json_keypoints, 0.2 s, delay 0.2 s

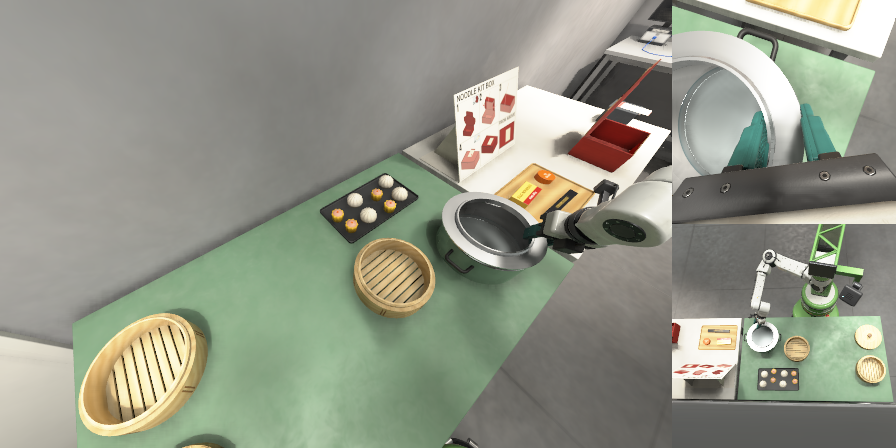R 595 -420 123, 32 -35 -88, -73 -68 1, 38. Base. Head -24 52. Camera 511 164 577, 56 -25 -79, -41 -91 0
{"arm": {"points": [555.9, -377.6, 228.8, 615.7, -400.4, 123.3, 573.4, -439.8, 123.7]}, "base": [0.0, 0.0, 0.000], "head": [-0.417, 0.909]}

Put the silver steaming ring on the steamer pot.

{"arm": {"points": [552.3, -388.9, 202.6, 619.1, -405.0, 97.2, 563.6, -456.6, 97.1]}, "base": [0.2, 0.2, 0.000], "head": [-0.415, 0.910]}
